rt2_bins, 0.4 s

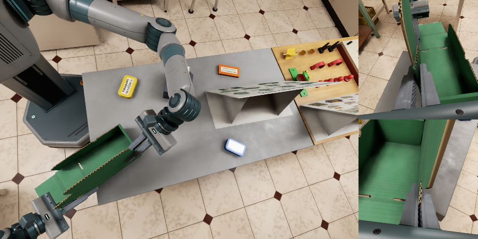R 661 -66 32, 11 84 -54, 99 -14 0, 2. L 678 100 160, -10 -76 -64, -99 13 0, 9. Base. Camera 775 119 769, -11 30 -95, 70 70 14

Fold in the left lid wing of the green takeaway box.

0 128 128 128 128 128 128 255 128 128 128 128 128 128 238 128 128 128
